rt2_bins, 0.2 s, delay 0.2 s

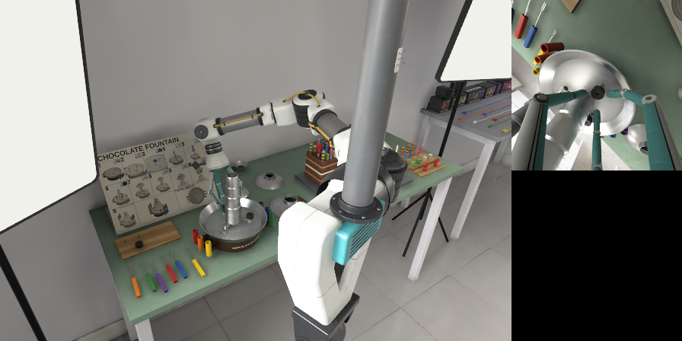R 563 -238 101, -38 9 -92, 9 -99 -13, 43, tips 0 -28 199, 23 16 199, -24 14 199. Base. Camera -228 483 907, 57 -63 -52, -74 -67 1

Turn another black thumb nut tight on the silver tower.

0 128 128 128 128 128 128 192 128 128 128 128 128 128 128 128 128 128 128 128
